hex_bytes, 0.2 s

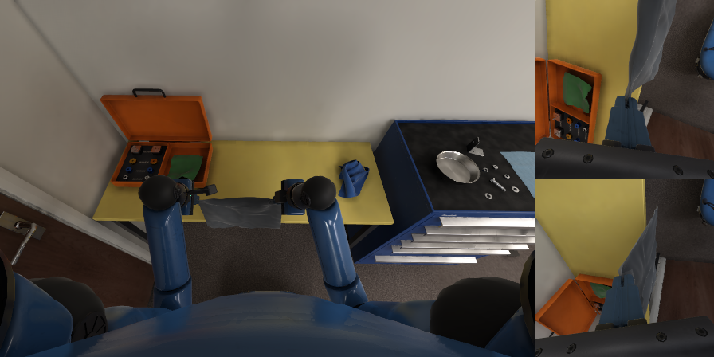R 35 622 317, -34 87 36, 0 39 -92, 2. L -231 621 316, 0 92 39, 0 39 -92, 3. Base. Head 0 57. Camera 886, 0 84 54, 100 0 0

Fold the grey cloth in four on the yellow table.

800800800800800800FFF800800800800800800F0F800800800800800
